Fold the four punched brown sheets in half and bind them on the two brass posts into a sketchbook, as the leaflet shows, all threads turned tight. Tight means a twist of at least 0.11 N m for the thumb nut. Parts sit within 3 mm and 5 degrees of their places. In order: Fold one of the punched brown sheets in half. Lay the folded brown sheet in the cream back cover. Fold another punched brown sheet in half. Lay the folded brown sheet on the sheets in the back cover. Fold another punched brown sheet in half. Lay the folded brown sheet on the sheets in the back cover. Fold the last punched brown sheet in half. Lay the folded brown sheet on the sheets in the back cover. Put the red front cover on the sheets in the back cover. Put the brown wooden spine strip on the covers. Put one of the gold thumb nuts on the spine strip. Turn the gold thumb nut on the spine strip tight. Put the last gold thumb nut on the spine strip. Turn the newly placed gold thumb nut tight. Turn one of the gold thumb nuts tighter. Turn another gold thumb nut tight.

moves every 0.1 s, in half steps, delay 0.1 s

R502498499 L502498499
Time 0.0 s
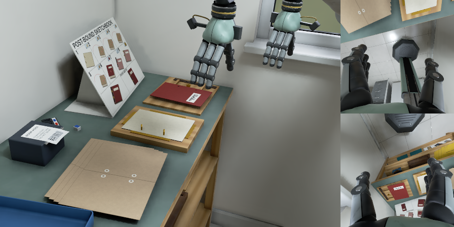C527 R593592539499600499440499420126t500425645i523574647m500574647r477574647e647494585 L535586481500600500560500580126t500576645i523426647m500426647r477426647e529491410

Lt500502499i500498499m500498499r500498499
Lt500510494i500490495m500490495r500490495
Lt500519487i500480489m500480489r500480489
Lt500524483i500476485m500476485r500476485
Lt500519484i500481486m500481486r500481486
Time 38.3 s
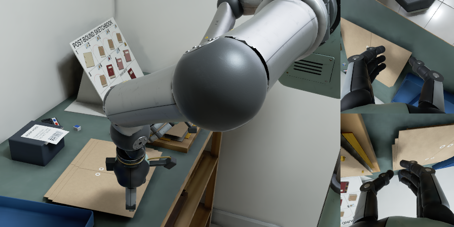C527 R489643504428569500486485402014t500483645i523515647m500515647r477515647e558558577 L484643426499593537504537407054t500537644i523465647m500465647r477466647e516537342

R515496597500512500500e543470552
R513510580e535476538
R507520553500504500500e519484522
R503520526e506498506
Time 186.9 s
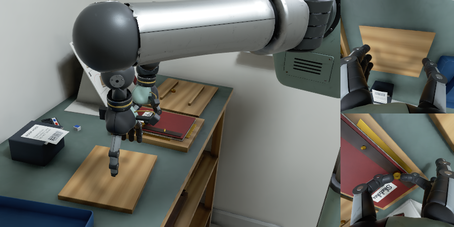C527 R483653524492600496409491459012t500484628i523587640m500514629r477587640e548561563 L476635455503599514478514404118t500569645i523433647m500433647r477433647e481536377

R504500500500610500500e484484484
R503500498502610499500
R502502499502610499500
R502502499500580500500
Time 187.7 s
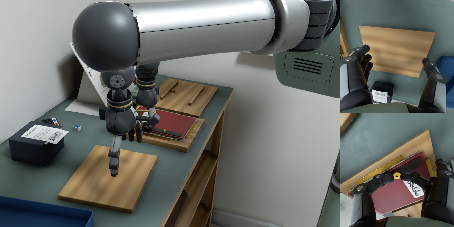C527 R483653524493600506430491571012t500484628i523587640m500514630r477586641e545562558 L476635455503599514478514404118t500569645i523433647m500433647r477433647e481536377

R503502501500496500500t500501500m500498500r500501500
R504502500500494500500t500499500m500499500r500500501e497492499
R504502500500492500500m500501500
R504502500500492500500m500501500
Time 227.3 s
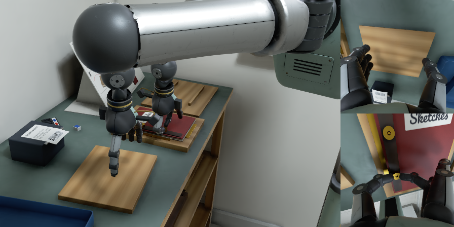C527 R501652517506598518547481586011t500483629i523592638m500512630r477584642e538543551 L476635455503599514478514404118t500569645i523433647m500433647r477433647e481537377

R505500502500610500500e496496493
R504500500500608500500e500510504
R504500500502608499500e507512512
R504500500502606499500
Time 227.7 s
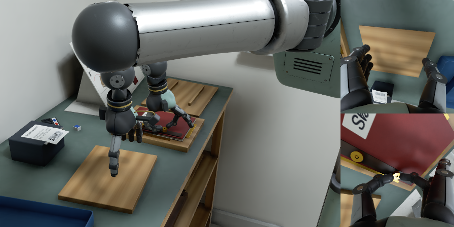C527 R502652517518598506597481514011t500483629i523592638m500512631r477584642e538543552 L476635455503599514478514404118t500569645i523433647m500433647r477433647e481536377

R504500500502608499500e519516533
R506500499500608500500
R505500497501606502500e526524547
R505500497502606499500
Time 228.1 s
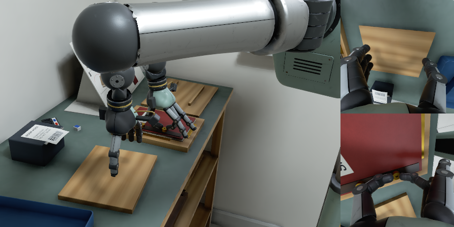C527 R502652517517598491576481438011t500483629i523592638m500512630r477584642e543547561 L476635455503599514478514404118t500569645i523433647m500433647r477433647e481536377

R503500498500606500500
R503500498500608500500
R503500498500608500500
R503500496500608500500
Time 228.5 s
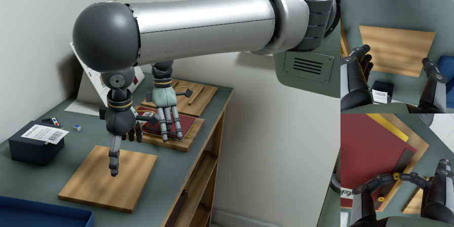C527 R502652517505598481507481402011t500483629i523592638m500512630r477584642e552555572 L476635455503599514478514404118t500569645i523433647m500433647r477433647e482536377

R503500496500608500500e536536528
R503500496500608500500
R501500497502608499500
R501500497500608500500
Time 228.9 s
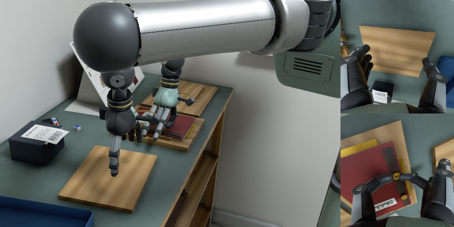C527 R501652516490598484432481429011t500483629i523592638m500512630r477584642e560563577 L476635455503599514478514404118t500569645i523433647m500433647r477433647e482536377

R501500497500608500500e505524493
R501498497500608500500
R501500497502608499500
R499500498500600500500
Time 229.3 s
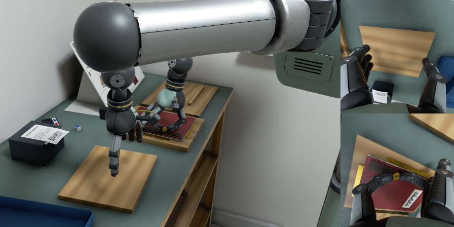C527 R501652517482598496402482501011t500483629i523592638m500512630r477584642e560568574 L476635455503599514478514404118t500569645i523433647m500433647r477433647e482536377

R499498498501562502500
hold
hold
hold
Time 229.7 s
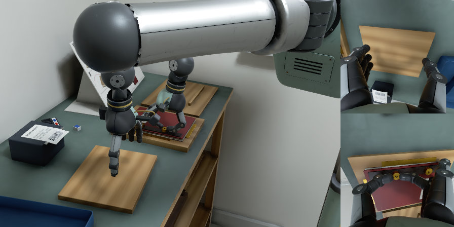C527 R501652517481598502406481528011t500483629i523592638m500512630r477584642e559570572 L476635455503599514478514404118t500569645i523433647m500433647r477433647e482536377

R502500499503498496500t500502499m500498499e486488492
R504502500506496494500t500499500m500499500e479482487
R505502502506492494500m500501500e482480492
R505502502503484496500e488472502
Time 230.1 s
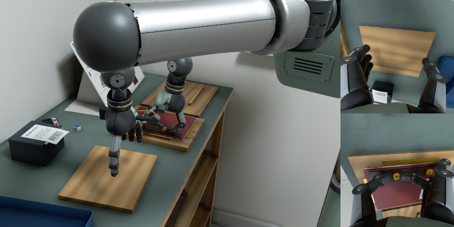C527 R501652517484599504405483526012t500482629i523592638m500512630r477584642e556567570 L476635455503599514478514404118t500569645i523433647m500433647r477433647e482536377

R504502500500446500500t500498500m500501500e495460516
R504500500500408500500t500498500m500502501e502458524
R505500502500388496500t500495500m500506501r500501499
R503502501501386493500t500497500i500505496m500507501r500509495
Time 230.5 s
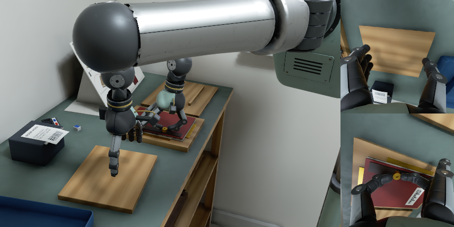C527 R502653517486599496406485469018t500480629i523592638m500516630r477584641e555559574 L476635455503599514478514404118t500569645i523433647m500433647r477433647e481536377

R501500502505386493500m500507501r500511494e477462488
R500498500506388494500m500502500r500514491
R502498499503386496500i500504497r500510493e478476480
R504498500500386500500i500504497r500507494
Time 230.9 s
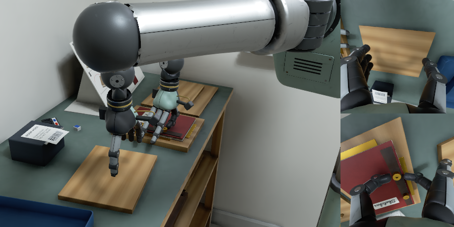C527 R502653516497600491464491407025t500478629i523595636m500521631r477599633e551552571 L476635455503599514478514404118t500569645i523433647m500433647r477433647e482536377

R504498503500388500500i500504497m500499500
R502498503500386500500t500501500i500504496
R503498501498386501500i500504496r500504496e475464472
R502498499498388501500r500504496
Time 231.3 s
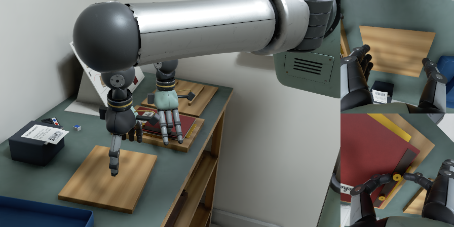C527 R502653517504600492546491412023t500479629i523598634m500520631r477599632e546546566 L476635455503599514478514404118t500569645i523433647m500433647r477433647e482536377

R503498501500386500500
R503500501498386501500
R503498501498388501500i500504497e475462459
R504498503498386501500
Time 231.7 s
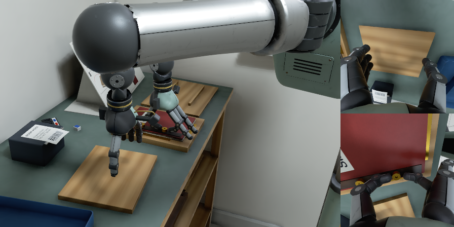C527 R502653517509600498597491478023t500479629i523597634m500520631r477599632e541538558 L476635455503599514478514404118t500569645i523433647m500433647r477433647e482536377

R503498501498388501500
R503500501498386501500i500504496e486480471
R503498501500390500500e490490478
R503498501500388500500i500504497e493494483
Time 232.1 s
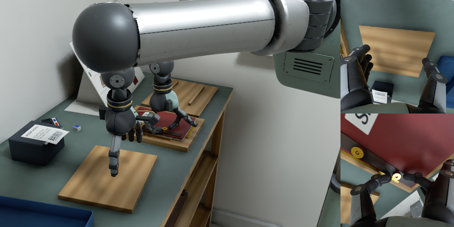C527 R502653517507600505581491559023t500479629i523599632m500520631r477599632e538532552 L476635455503599514478514404118t500569645i523433647m500433647r477433647e481536377

R503498501498386501500i500503498e497494490
R504498500498388501500i500503497e500496500
R503498501503386501500e500504500
R503498501507388501500i500502498e499504498
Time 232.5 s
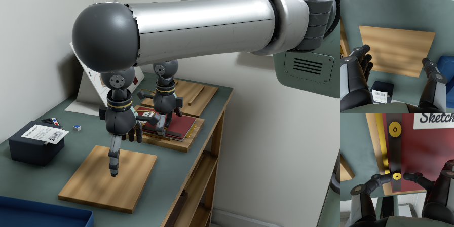C527 R502653517501600510508490599023t500479629i523601631m500520631r477599632e538531551 L476635455503599514478514404118t500569645i523433647m500433647r477433647e481536377

R504498500508386502500e504510511
R503496501506394503500
R504498503504434503500
hold
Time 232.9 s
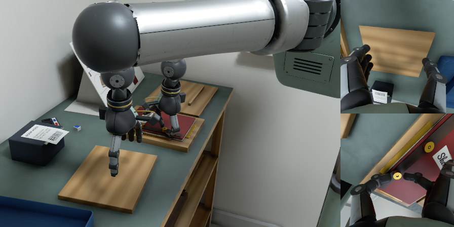C527 R502653517491599512443485581023t500479629i523601631m500520631r477599632e538531553 L476635455503599514478514404118t500569645i523433647m500433647r477433647e481536377

R502498499501498502500
hold
hold
hold
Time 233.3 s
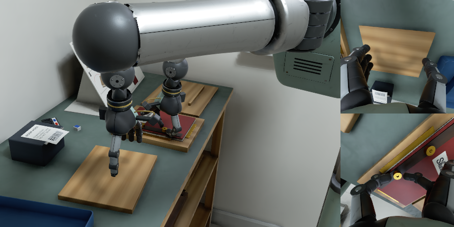C527 R502653517490599513441484579023t500479629i523601631m500520631r477599632e538530552 L476635455503599514478514404118t500569645i523433647m500433647r477433647e481536377

hold
R504498503
R504500503
R504500503
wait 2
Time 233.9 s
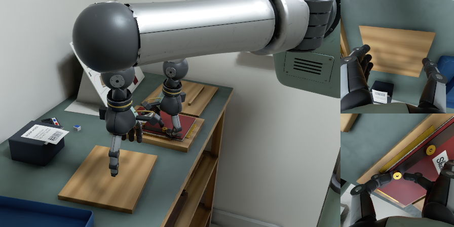C527 R502653517490599513441484579023t500479629i523601631m500520631r477599632e538530553 L476635455503599514478514404118t500569645i523433647m500433647r477433647e481536377

hold
R502498499500502500500t500503500i500501499m500496500r500504497
R500498500500504500500t500505500m500495500
R500498500499504498500m500495500
R503498501499504498500t500504500i500502498m500495500
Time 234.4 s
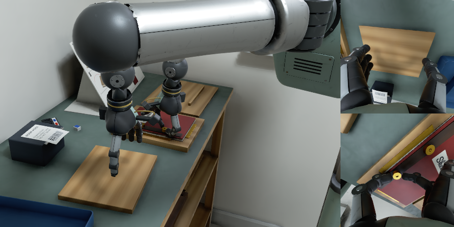C527 R501653517491599513442484580015t500482629i523600631m500516631r477602630e538530552 L476635455503599514478514404118t500569645i523433647m500433647r477433647e481536377

R503500501500504500500t500503500m500495500
R503500501500508500500t500499499m500499499
R503500501498518501500t500501498i500501499m500496497r500497502
R503500501497536499500i500498502r500495505
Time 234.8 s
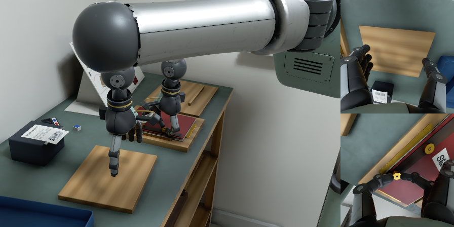C527 R501653517492599513449485585013t500483629i523600632m500514631r477602630e538531553 L476635455503599514478514404118t500569645i523433647m500433647r477433647e481536377

R503500501495570498500t500502499i500496503m500495498r500494505
R504500500492598498500i500496503m500496499r500494505
R502498499493610499500r500494505
R503498501496614500500i500496503r500494504
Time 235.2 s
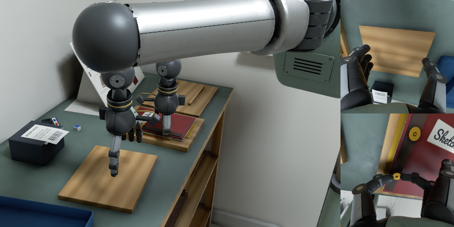C527 R502653517501600510512490599012t500483629i523595635m500513630r477595636e540538556 L476635455503599514478514404118t500569645i523433647m500433647r477433647e481536377

R503500501498616501500i500495503r500497502
R503500501500614500500
R503500501502614499500i500497502r500498501
R503500501502616499500i500496502
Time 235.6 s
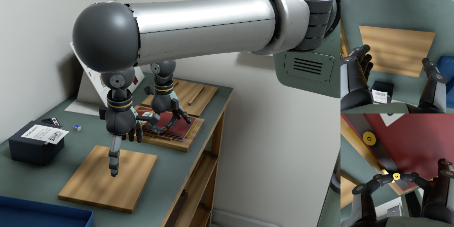C527 R502653517508600504584491554012t500483629i523590639m500513630r477591638e542546559 L476635455503599514478514404118t500569645i523433647m500433647r477433647e481536377

R503500501502614499500e508506509
R501500502501614502500r500497502e503494510
R503498501503614501500
R504498503500614500500
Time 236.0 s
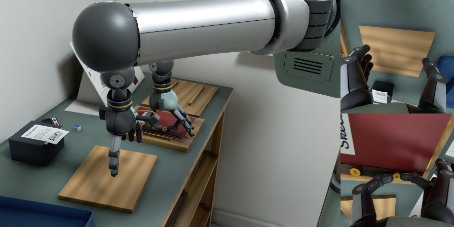C527 R502653517508600498595492471012t500483629i523586640m500513630r477587640e544549563 L476635455503599514478514404118t500569645i523433647m500433647r477433647e481536377

R504500503500614500500
R504500503500616500500
R503498501500614500500
R503498501502614499500e520528516
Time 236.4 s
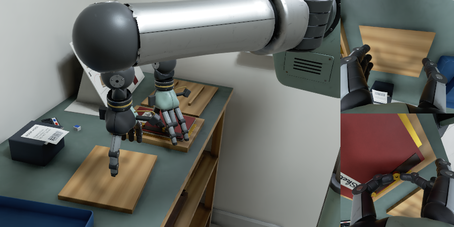C527 R502653517503600492539491408012t500483629i523586640m500513630r477587641e550557569 L476635455503599514478514404118t500569645i523433647m500433647r477433647e481536377

R503500501502614499500
R503500501500612500500e518522513
R504498500498614501500e515508515
R504498500497616502500
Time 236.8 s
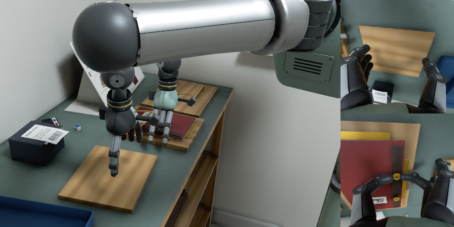C527 R502653517496600492455491411012t500483629i523586640m500513630r477587641e554561572 L476635455503599514478514404118t500569645i523433647m500433647r477433647e481536377

R503498501494616506500
R504498500495614507500e520530507
R504498500498614508500
R502498499500616504500
